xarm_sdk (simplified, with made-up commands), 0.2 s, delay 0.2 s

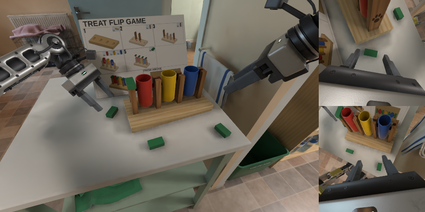R 396 -212 195, 40 41 -82, 72 -69 0, 58. L 520 151 60, -20 -54 -82, -94 34 0, 67. Base. Camera 123 -7 376, 74 -6 -67, -9 -100 0
right.set_servo_cartesian([395.8, -212.2, 194.7, 179.9, -34.9, 46.4])
right.set_gripper_position(451)
left.set_servo_cartesian([519.9, 150.9, 60.4, 180.0, -34.9, -110.1])
left.set_gripper_position(519)
base.move(0.0, 0.0, 0.0)

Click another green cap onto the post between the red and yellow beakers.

right.set_servo_cartesian([395.8, -212.2, 194.5, 179.9, -34.9, 46.4])
left.set_servo_cartesian([518.9, 144.5, 41.7, 180.0, -34.9, -110.1])
base.move(-0.2, 0.0, 0.0)
